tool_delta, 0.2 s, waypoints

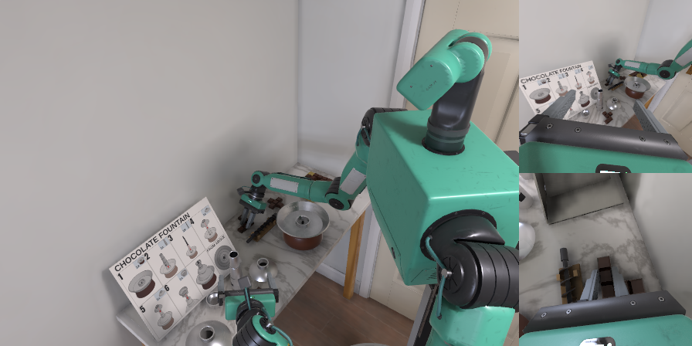R -123 1140 1195, -38 83 -41, -73 0 69, 24. L -77 774 611, -14 29 94, 99 11 12, 110. Base. Camera 1163, -3 59 81, 100 5 0

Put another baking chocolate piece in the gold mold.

R508499479500500500495 L500500500500500500500 B500500500
